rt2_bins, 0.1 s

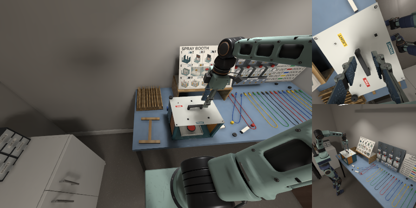R 396 -172 277, 0 1 -100, -98 18 0, 41. Base. Head -5 49. Camera -2 129 728, 66 -5 -75, -8 -100 0

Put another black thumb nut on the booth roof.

0 120 111 124 129 128 141 180 128 128 128 128 128
